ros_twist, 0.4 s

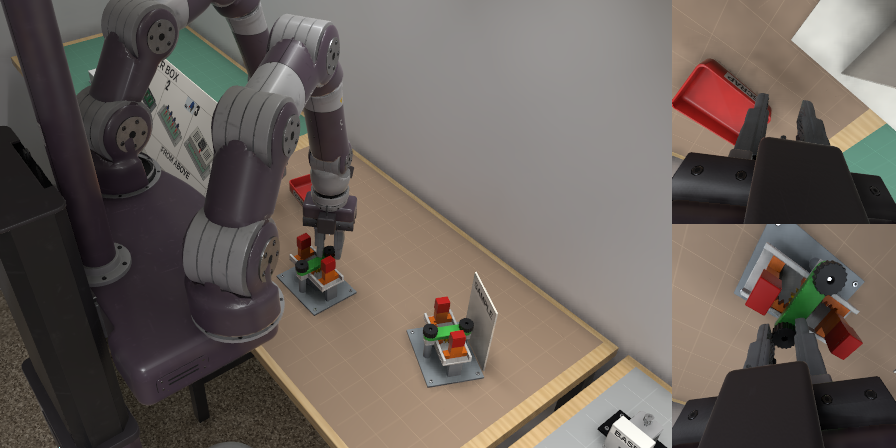R 370 6 80, 0 0 -100, -69 73 0, 24. L 417 277 92, 0 1 -100, -45 89 1, 32. Base. Camera -242 -798 1001, 47 60 -65, 79 -61 1

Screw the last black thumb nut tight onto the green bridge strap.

right_twist: {linear: {x: -0.001, y: 0.001, z: 0.001}, angular: {x: 0.00, y: 0.00, z: 1.03}}
right_gripper: {position: 0.039}
left_twist: {linear: {x: 0.000, y: 0.001, z: 0.000}, angular: {x: 0.00, y: 0.00, z: 0.00}}
left_gripper: {position: 0.032}
cmd_vel: {linear: {x: 0.000, y: 0.000}, angular: {z: 0.000}}
